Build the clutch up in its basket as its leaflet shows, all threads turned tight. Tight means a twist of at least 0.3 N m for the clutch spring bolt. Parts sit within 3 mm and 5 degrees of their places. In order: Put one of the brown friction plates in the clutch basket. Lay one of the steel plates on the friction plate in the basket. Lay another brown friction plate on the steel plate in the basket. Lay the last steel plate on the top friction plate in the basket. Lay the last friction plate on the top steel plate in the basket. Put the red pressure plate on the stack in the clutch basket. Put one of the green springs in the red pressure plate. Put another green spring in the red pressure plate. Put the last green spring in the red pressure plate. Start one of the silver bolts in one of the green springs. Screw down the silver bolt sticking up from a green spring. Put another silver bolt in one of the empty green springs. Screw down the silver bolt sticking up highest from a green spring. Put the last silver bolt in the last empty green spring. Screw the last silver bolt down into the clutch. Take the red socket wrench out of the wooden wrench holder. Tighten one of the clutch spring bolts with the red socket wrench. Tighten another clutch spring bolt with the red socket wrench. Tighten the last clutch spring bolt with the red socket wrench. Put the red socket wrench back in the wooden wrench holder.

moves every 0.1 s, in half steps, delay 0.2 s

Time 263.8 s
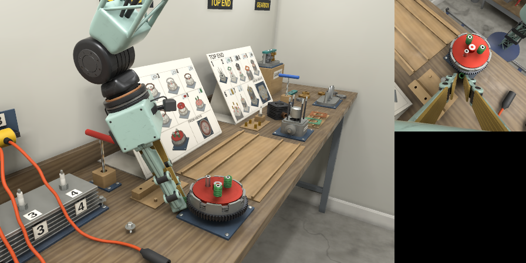C521 R490598404539592501504500400022e527441353

hold
hold
hold
R488502534
hold
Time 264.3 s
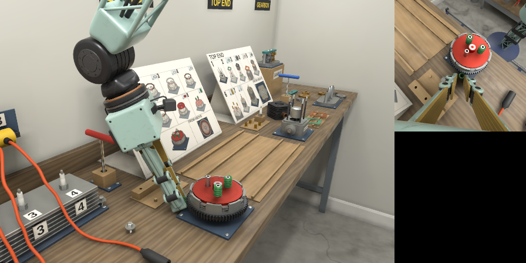C521 R490598404539592501504499400022e527441353

R488502534509494504504
R488502534509494504500
hold
R489502532509492504490
hold
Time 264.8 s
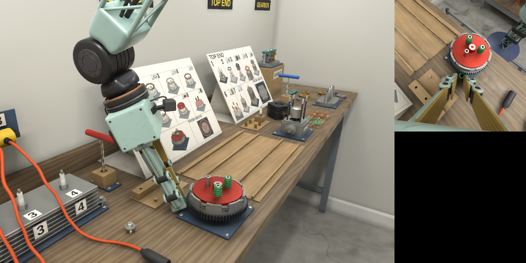C521 R490598404539592501504500400022e527441353

hold
hold
R488500536509494504497
hold
hold
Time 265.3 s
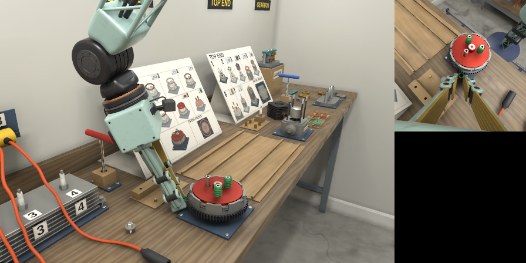C521 R490598404540592502504500400018e527441353

R489502532508492506500
hold
hold
hold
hold
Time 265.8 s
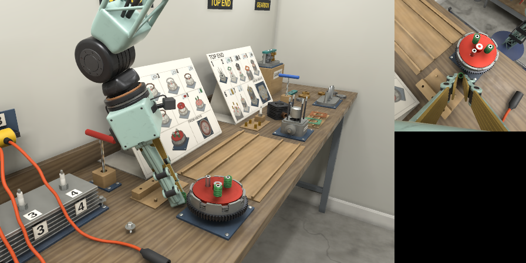C521 R489599409538592504505502400017e528441354

hold
hold
hold
hold
hold
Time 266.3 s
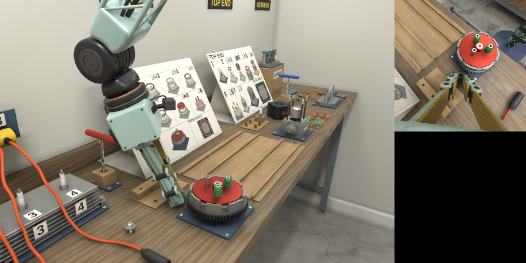C521 R488599409537593506507504400017e527440353

hold
hold
hold
hold
hold
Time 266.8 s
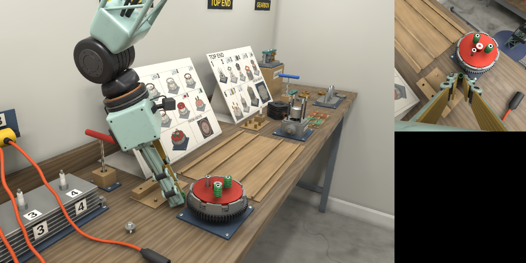C521 R488599408537593506507504400017e527440353

hold
hold
hold
hold
hold
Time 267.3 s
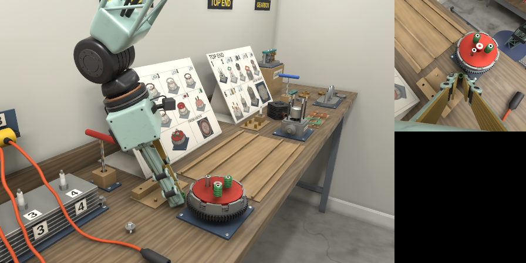C521 R488599408537593506507504400017e527440353

hold
hold
hold
hold
hold
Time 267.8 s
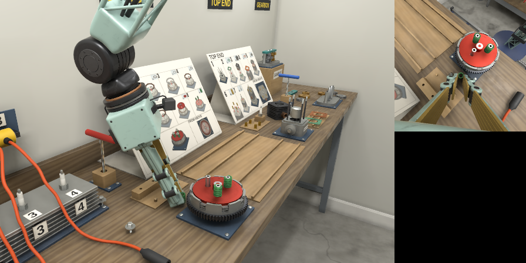C521 R488599408537593506507504400017e527440353

hold
R498496499500500500493
R498474499
R501448498
R511422496500500500504
R522410495497498501500
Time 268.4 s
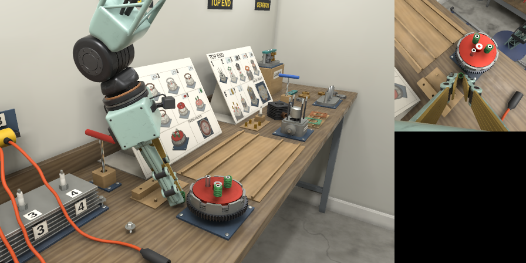C521 R488598408537593506507504400017e528439352

R543420489495496502500
R559440483494494504500
R557462482494494504500
R546478486495496502500
R526500492
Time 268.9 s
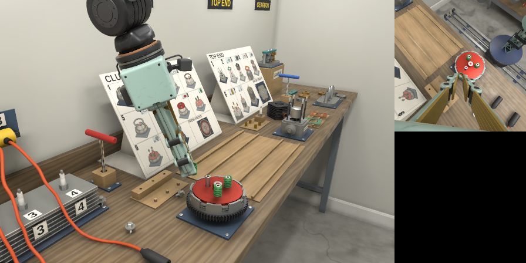C521 R497577406534594506511503401017e539419347

R510514498
R499516502499500497500
hold
R500502500
hold
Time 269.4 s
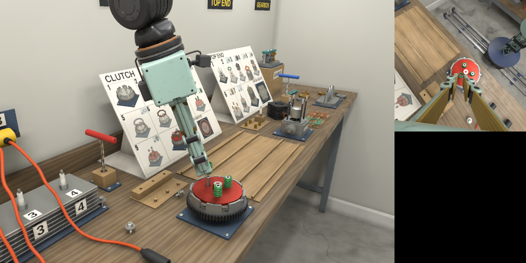C521 R503576404533594505513500401017e543415347

hold
hold
R501504498
R502508496497502501500
R501514498
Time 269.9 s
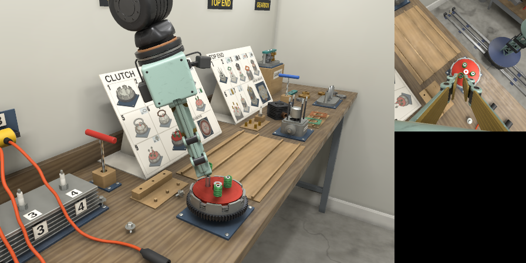C521 R503576404533594505513501401017e543415347

R500516500
R498520499
R500520500
R500518500502500501500
R500512500502500501510
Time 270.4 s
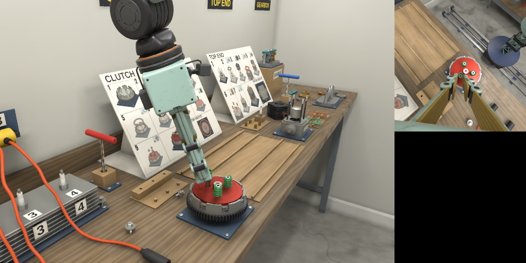C521 R503580403533594503512499401017e542418349

R500506500500500500505
R500502500
hold
hold
hold
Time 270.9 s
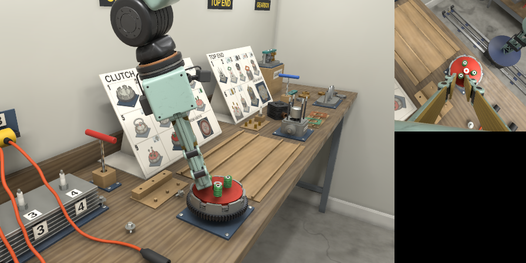C521 R503583404533594503512500401023e541419349

R500500500500500500505
hold
hold
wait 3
R500478500
R495458497499496502500
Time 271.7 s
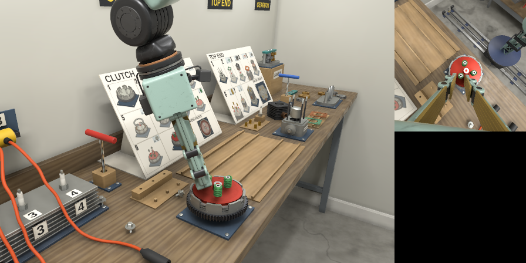C521 R503583403533594504512500401027e541419349

R469464481497478507500
R440488468491458514500
R423512457490446517500
R419524456488444521500
R418530453488444521500
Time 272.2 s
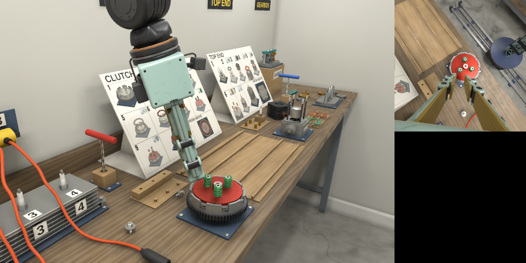C521 R499577401528596505523498403027e543414344

R422530455486444520500
R428526460488450521500
R438524467489458519500
R451522473491466515500
R463522480492476512500
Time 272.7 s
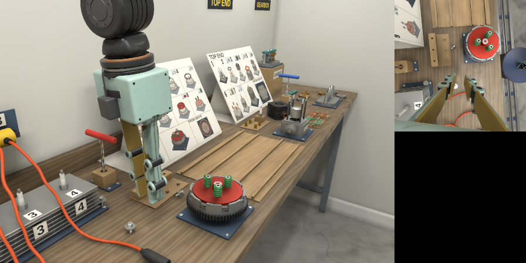C521 R477583389510599505569496428027e537415339

R480522491496488509500
R495518497497496505500
R500512500
R502506501
R501502498
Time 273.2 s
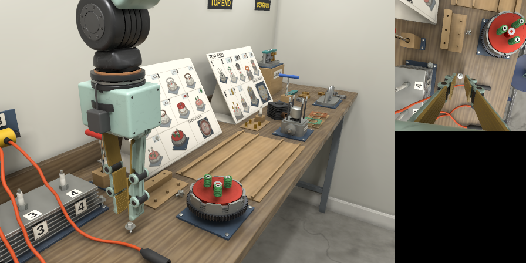C521 R468589384501600500584500446027e535418340

hold
hold
hold
hold
R500512500500498500492
R500524500500496500500
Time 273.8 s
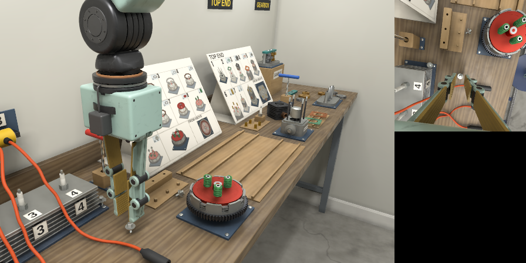C521 R468590384500600500584500446027e535419340

R500528500
R500522500
R500514500
R500512500
hold
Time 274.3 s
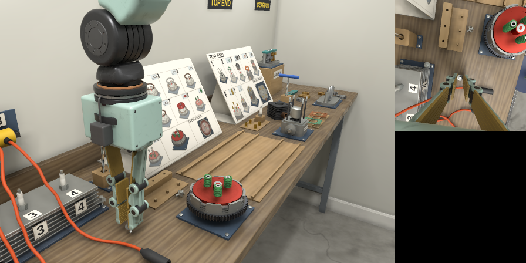C521 R468595384500600500585500447019e533422341

hold
R500500500500498500481
hold
R500500500500500500500
R500500500
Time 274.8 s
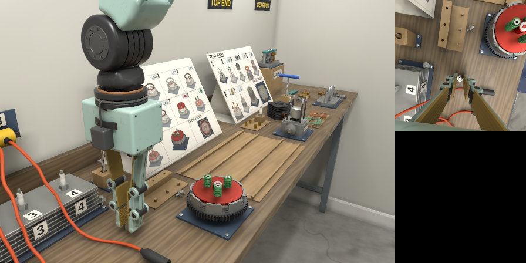C521 R468597384500600500585500447019e532423342

hold
hold
hold
hold
R504476500500496500500
R514452502500490500500
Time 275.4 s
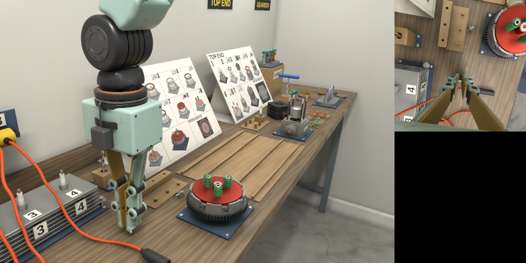C521 R468597384500600500585500448008e532423342

R548442511500468500500
R579452519500444500500
R595456524498434499500
R597454523499432497500
R597456523500432496500
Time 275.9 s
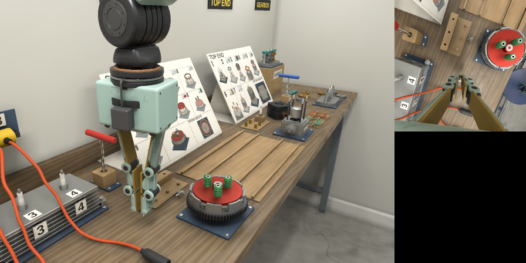C521 R477587386499600501595501470008e541412341

R593458524500434496500
R585462522500440496500
R575468520500446496500
R560476513500456496500
R545486512500468496500
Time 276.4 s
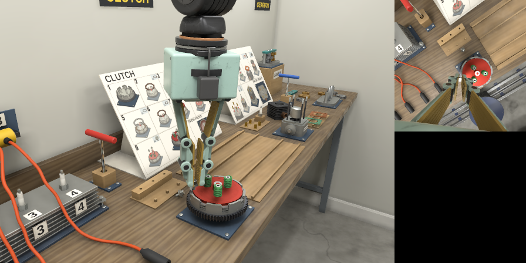C521 R502575392497600500595502531008e560398343

R525502507500482496500
R509514504
R500514500
R498506499501500498500
hold
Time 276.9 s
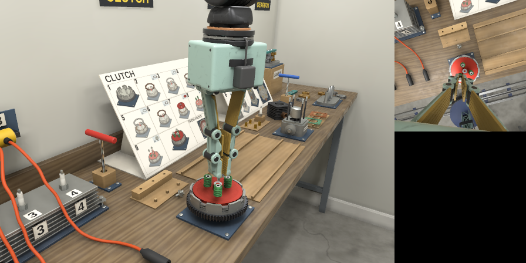C521 R513572394499600500584501554008e566395344

R500502500
R500502500
hold
hold
hold
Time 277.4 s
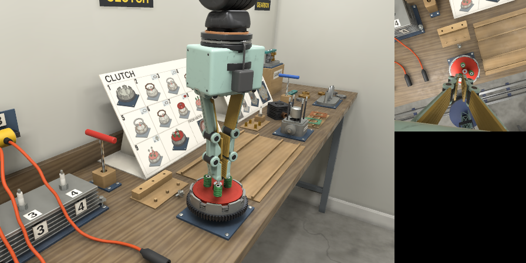C521 R512574394500600500584500554008e565395345

R500502500
R500506500
R500510500
R500512500
R500512500
R500510500
R500510500
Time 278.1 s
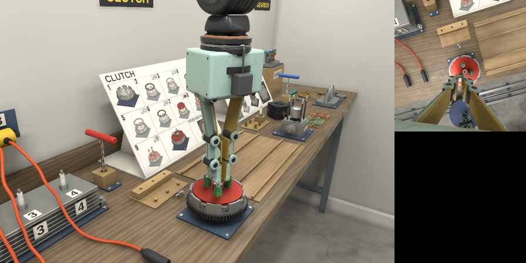C521 R512576394500600500584500554008e564397345

R500510500
R500500500
hold
hold
hold
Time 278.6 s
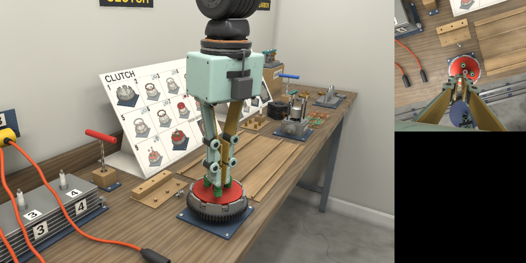C521 R512577394500600500584500554008e564397346

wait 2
R499500502500526500500
R499500502500556500500
R499500502500572500500
R500500500500576500500
R500500500500578500500
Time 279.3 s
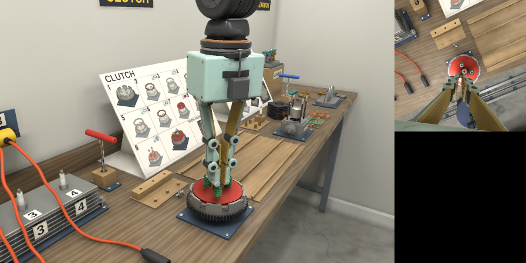C521 R512577394500600500593500536008e563397346

R500500500500580500500
R499500502500580500500
R499500502500580500500
R500500500500580500500
R500500500500580500500
